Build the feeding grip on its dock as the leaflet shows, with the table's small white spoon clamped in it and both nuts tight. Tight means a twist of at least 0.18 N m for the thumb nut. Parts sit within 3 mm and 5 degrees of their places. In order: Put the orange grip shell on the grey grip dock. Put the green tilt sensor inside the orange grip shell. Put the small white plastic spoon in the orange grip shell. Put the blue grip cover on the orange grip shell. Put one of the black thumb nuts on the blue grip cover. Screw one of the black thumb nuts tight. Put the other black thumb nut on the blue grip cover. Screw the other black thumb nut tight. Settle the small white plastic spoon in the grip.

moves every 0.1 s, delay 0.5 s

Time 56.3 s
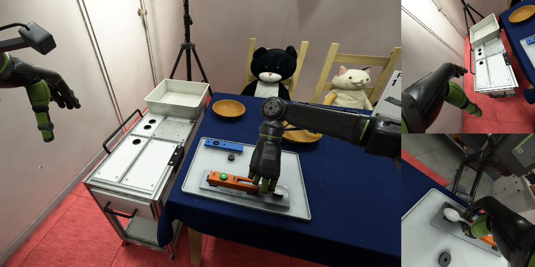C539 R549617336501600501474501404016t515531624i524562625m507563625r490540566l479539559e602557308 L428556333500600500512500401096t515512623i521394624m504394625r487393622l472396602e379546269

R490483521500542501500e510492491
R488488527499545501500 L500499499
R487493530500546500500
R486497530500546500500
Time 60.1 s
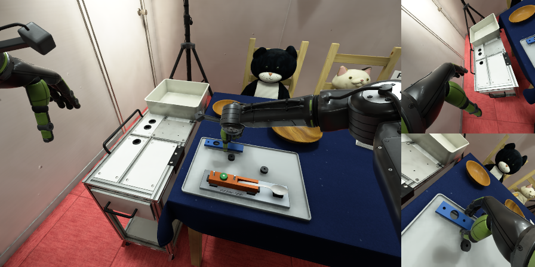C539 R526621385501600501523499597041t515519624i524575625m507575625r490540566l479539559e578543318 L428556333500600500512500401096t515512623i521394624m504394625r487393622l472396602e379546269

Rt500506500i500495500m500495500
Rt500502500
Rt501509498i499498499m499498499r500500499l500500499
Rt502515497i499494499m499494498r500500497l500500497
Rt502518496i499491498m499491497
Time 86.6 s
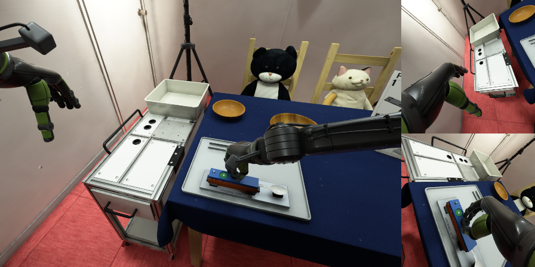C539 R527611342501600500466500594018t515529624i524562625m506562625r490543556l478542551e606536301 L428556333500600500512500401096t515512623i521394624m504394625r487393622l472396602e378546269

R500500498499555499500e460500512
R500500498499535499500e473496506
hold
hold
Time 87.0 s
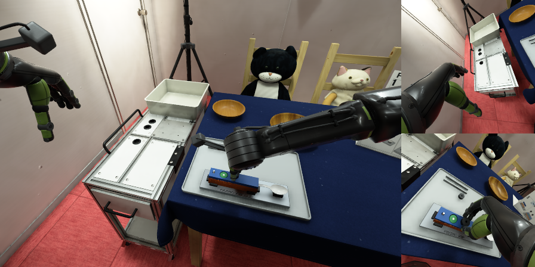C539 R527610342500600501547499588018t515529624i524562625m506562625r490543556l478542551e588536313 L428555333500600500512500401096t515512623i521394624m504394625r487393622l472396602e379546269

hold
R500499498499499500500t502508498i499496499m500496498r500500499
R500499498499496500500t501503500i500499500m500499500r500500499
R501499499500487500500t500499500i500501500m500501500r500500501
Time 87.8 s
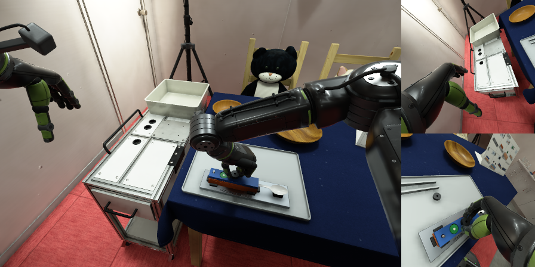C539 R527610342501600501594498533019t515529624i524562625m506563625r490543556l478542551e571535318 L428556333500600500512500401096t515512623i521394624m504394625r487393622l472396602e379547269

R501499498500444501500i500502500m500502500r500499504l501498505e548498477
R502499498500445500500t500501500l500499503
R501498499500446500500r500497504e549504470
R501499500500450501500l500500502
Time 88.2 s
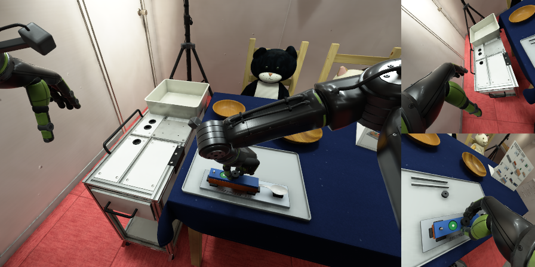C539 R527610342501600501577498563025t515526624i524566626m506566625r490543557l478542551e577533316 L428556333500600500512500401096t515512623i521394624m504394625r487393622l472396602e379546269

R501499500500454501500r500499503e526498477
R501499500500460501500r500500502
R501498500500467501500l500500502e505490490
R501498500500472501500e503494494
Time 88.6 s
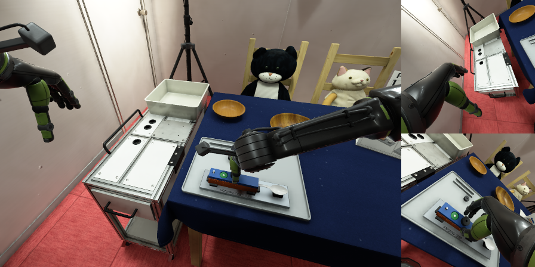C539 R527611342501600500506499600032t515523624i524570626m506570625r490542561l479540556e596532307 L428556333500600500512500401096t515512623i521394624m504394625r487393622l472396602e379547269

R500498501500474501500e505507498
R501499501500474501500e509522500
R502499501500471500500e510532502
R502499500500469500500
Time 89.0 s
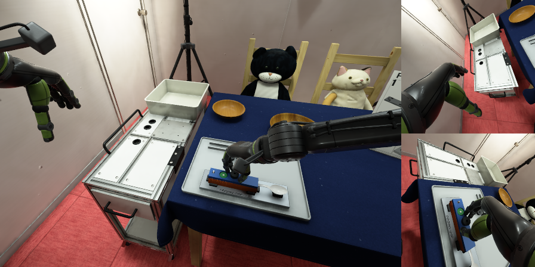C539 R528611341502600500441501580031t515524624i524570626m506570625r490540565l478540557e608532298 L428556333500600500512500401096t515512623i521394624m504394625r487393622l472396602e378546269

R501499499500469500500
R500498499501464500500
R500499499500457501500
R500499500500452501500
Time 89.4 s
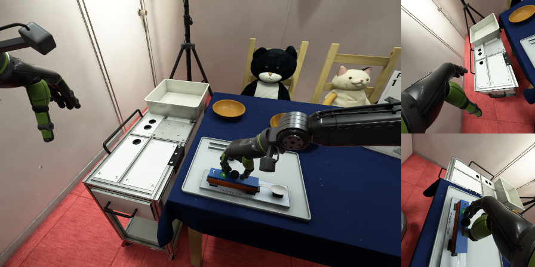C539 R528611342501600500414501551031t515524624i524570626m506570625r490540566l478540559e610534297 L428556333500600500512500401096t515512623i521394624m504394625r487393622l472396602e379546269

R500499500500448500500e466510528
R499499500500445500500
R499500499500444500500e454504528
R500500499500444500500
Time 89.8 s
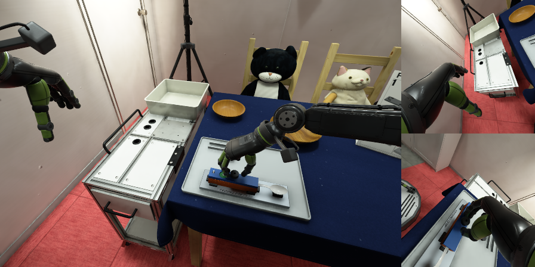C539 R528610342502600500400502505031t515524624i524570626m506570625r490540566l478540559e610545300 L428555333500600500512500401096t515512623i521394624m504394625r487393622l472396602e379546269

R500499499501444499500e455498519
R500499499501444499500
R500499500501444499500e461492511
R500500500501444499500e467483506
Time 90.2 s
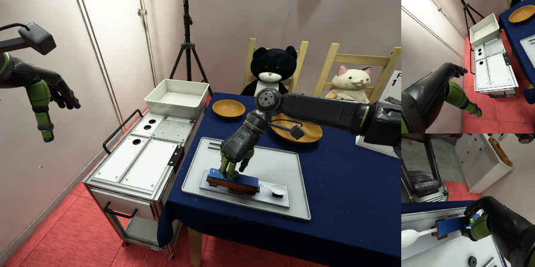C539 R528610342501600499425500434031t515524624i524570626m506570625r490540566l478540559e597551311 L428556333500600500512500401096t515512623i521394624m504394625r487393622l472396602e378546269

R501499500501444499500e473479503
R501499499501452499500e480480501
R501499499501474499500
R501499500500492500500
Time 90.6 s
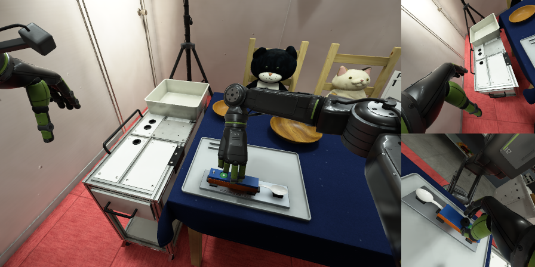C539 R527610341501600500498500400031t515524624i524570626m506570625r490540566l478540559e579551319 L428556333500600500512500401096t515512623i521394624m504394625r487393622l472396602e379546269

hold
hold
Rt500505500i500494500m500495500
hold
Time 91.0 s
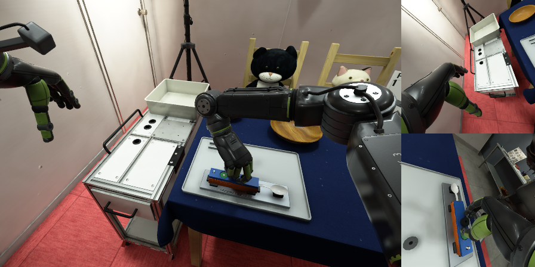C539 R527610342501600500570499428031t515524624i524570626m506570625r490540566l478540559e568544321 L428556333500600500512500401096t515512623i521394624m504394625r487393622l472396602e379546269

Rt500505500i500493500m500495500
Rt500504500i500495500m500495500
Rt500501499i500498499m500499499
Rt501506498i499496498m500498498r500501499l501500499
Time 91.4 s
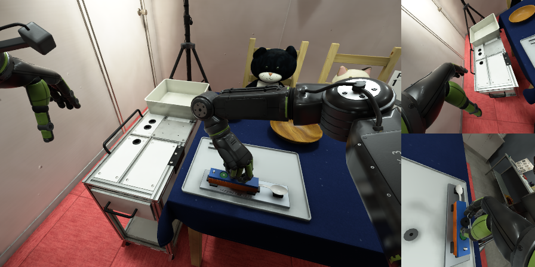C539 R527610342502600500574499433031t515524624i524570626m506570625r490540566l478540559e567543321 L428556333500600500512500401096t515512623i521394624m504394625r487393622l472396602e379546269

Rt501510497i499495498m500497498r500500497l501500497
hold
R501499499501509500500r500500497e500499500
R501500499501530500500i499494499r500500497l500500498
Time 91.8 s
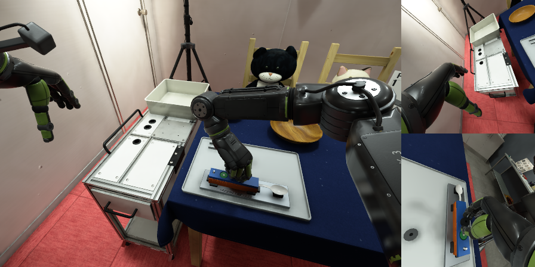C539 R527610342502600500574499433021t515528625i524564626m506564626r490540566l478540559e567543321 L428556333500600500512500401096t515512623i521394624m504394625r487393622l472396602e379546269

R501500500500549500500t501507499i499495499l500501498e513507499
R502500500500556500500t502506499r500500497l500501498
R502500500500557500500t502508498r500500497l500501498e531505493
R502500500500558501500t502509498m500496499l500501498
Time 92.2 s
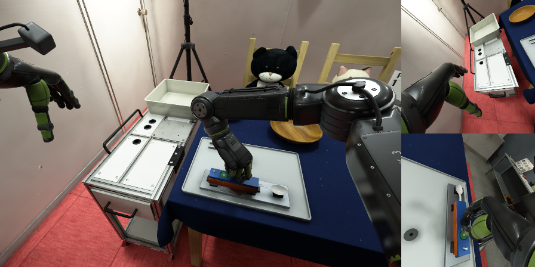C539 R527610342502600501571499429019t514529624i524563625m506564625r490540563l479540556e567543321 L428556333500600500512500401096t515512623i521394624m504394625r487393622l472396602e379546269

R502500500501558500500t502510497i499494498r500501498l500501498e543499485
R502500499501558500500l500501498
R501500499501558500500e547494475
R501500499500558501500r499501499
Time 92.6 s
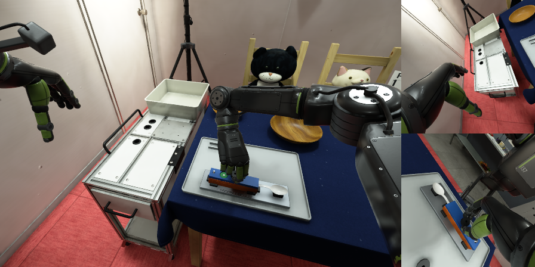C539 R527610342502600500512500401019t514529624i524563626m506564625r491540560l479541554e572545320 L428556333500600500512500401096t515512623i521394624m504394625r487393622l472396602e379546269

R501500499500556501500e538487471
R501500499501553501500
R500500498501548500500t503510498r500502499
R500500498501537500500e507475485
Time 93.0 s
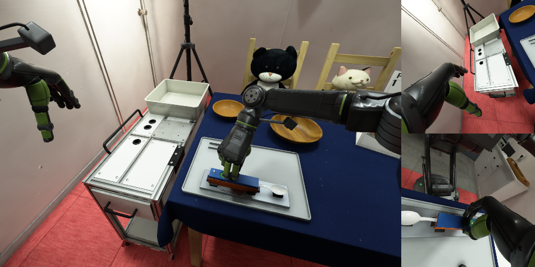C539 R527611342502600500424502435019t514530624i524563625m506564625r491541557l478542551e595544311 L428556333500600500512500401096t515512623i521394624m504394625r487393622l472396602e379546269

R500499498500526501500
R499500498500520500500
R499500498500519499500t502508498
R500500498500519499500t502507498i499496499m500498499e487474498
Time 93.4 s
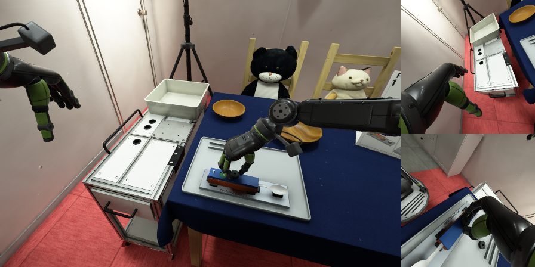C539 R528611342501600499400501500019t515530624i524563625m506564625r490541557l478542551e606539303 L428555333500600500512500401096t515512623i521394624m504394625r487393622l472396602e379546269

R500500498500519500500t502509498i499495499e493487498
R500501498500520500500t502510497m500497499e499497499
R500500498500520500500t503511497e504507500
R500500498500521500500e509518502
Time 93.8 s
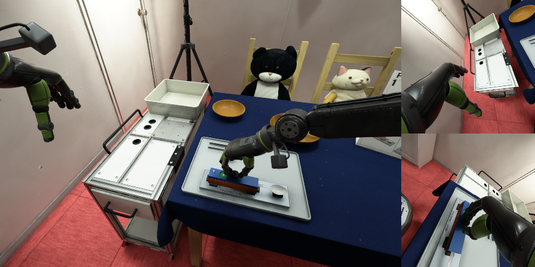C539 R528611342501600500408501539019t515529624i524563625m506563625r490543556l478542551e607529298 L428556333500600500512500401096t515512623i521394624m504394625r487393622l472396602e378546269

R500500499500522500500e511524503
R501500500500521500500i498494498e507524505
R501500500500526499500e503526509
R501500499500539499500
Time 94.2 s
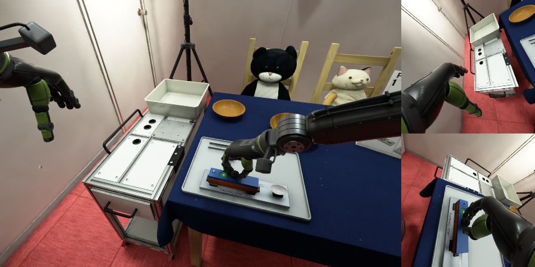C539 R528611342501600500425500566019t514529624i524563625m506564625r490543556l478542551e604523297 L428555333500600500512500401096t515512623i521394624m504394625r487393622l472396602e379546269

R501500499500550499500
R500500499500555499500
R500500499500557499500
R500500500500559499500e448499528
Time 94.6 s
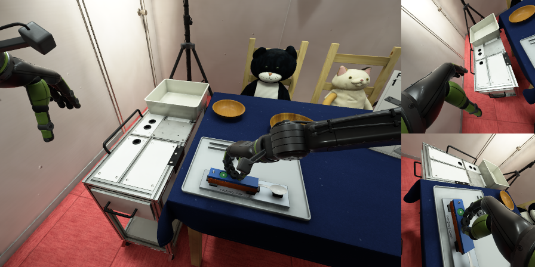C539 R527611342500600500446500584019t515530624i524563625m507564625r490543556l478542551e607531298 L428556333500600500512500401096t515512623i521394624m504394625r487393622l472396602e379547269

R500500499500559499500e447498523
R500500499499559499500e452503518
R500500499499553499500
R501500498499532499500
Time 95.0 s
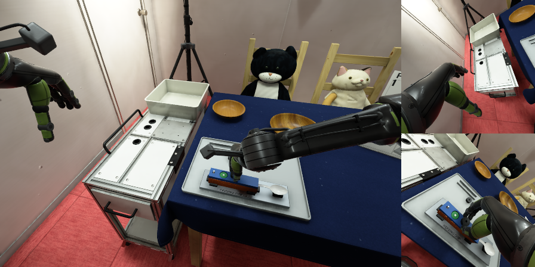C539 R527611342500600501526499596019t515530624i523563625m506563625r490543556l478542551e593535310 L428556333500600500512500401096t515512623i521394624m504394625r487393622l472396602e379546269

hold
R501500498499502500500
hold
hold
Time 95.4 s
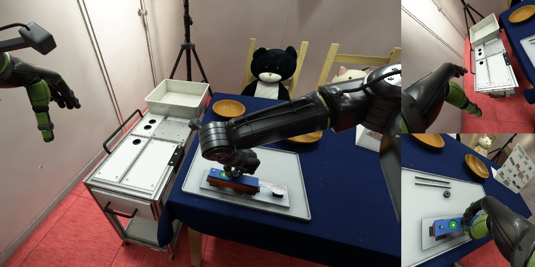C539 R527611342500600502585499552019t515530624i523563625m506563625r490543556l478542551e577535317 L428556333500600500512500401096t515512623i521394624m504394625r487393622l472396602e379546269

R501499499500499500500t501506499i500496499m500498500
R501499499500496500500t500502500i500499500m500499500
R501499499500487500500t500498500i500502500m500502500
R501499500500477500500t500497500i499504500m500504500e512492495
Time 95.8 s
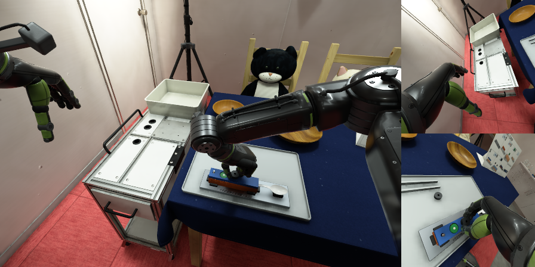C539 R527611342501600501593499536019t515530624i523563625m506563625r490543556l478542551e573537318 L428556333500600500512500401096t515512623i521394624m504394625r487393622l472396602e379546269

R501499500500463500500t500496500i500504500m500505500
R501498499500451500500i500503500
R502499498500446501500e543495481
R502499499500445501500i500502500m500501500r500498504l501498502
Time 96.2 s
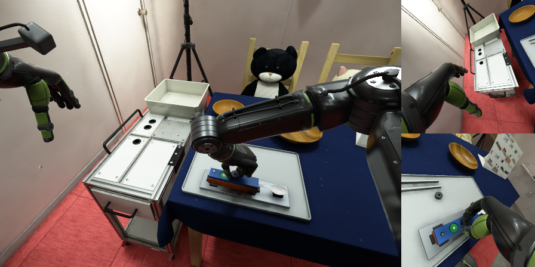C539 R527610342501600501590498544021t516528624i524564626m506564625r490543556l478542551e574537318 L428556333500600500512500401096t515512623i521394624m504394625r487393622l472396602e379546269

R501499499500445501500m500501500r500499503l500499503e550502472
R501498499500446501500r500498507l501498506
R501498500501450501500e538504472
R500499499500454501500r500500504l500499502e524496478
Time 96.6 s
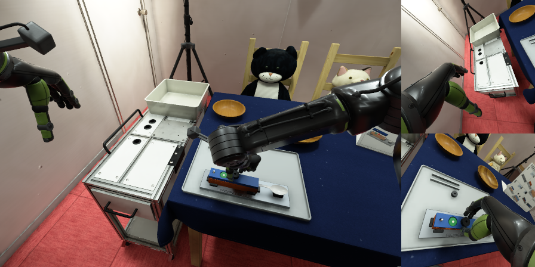C539 R527610342501600501552499585028t516525624i524568626m506568625r490543556l478542551e582534315 L428556333500600500512500401096t515512623i521394624m504394625r487393622l472396602e379546269

R500499500500460501500r500500502l500500502
R500498501500467501500r500500502e507492490
R501498501500472501500
R501498501500473501500r500500502l500500501e505508498
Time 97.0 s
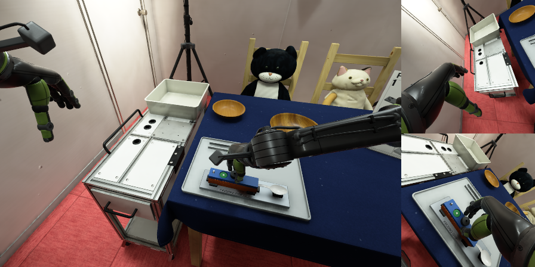C539 R528611342501600500475500597030t516525624i524570626m506569625r490541561l479540555e602534304 L428555333500600500512500401096t515512623i521394624m504394625r487393622l472396602e379546269

R501499501500473500500l500500501e510524500
R501499500501471500500e508533503
R501499499501469500500e504533505
R502499499500467500500e499532508
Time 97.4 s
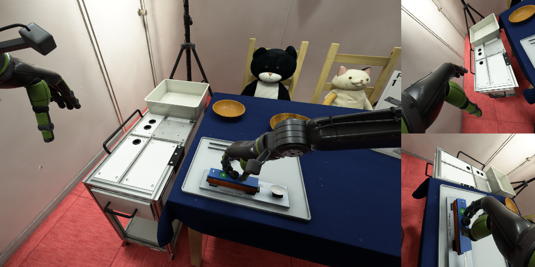C539 R528611342501600500424501564030t516524624i524570626m506570625r490541565l479540558e609532297 L428556333500600500512500401096t515512623i521394624m504394625r487393622l472396602e379546269

R501499500500461500500e491533514
R500499500500453500500
R500500499500447500500t499499500
R499499500500445501500
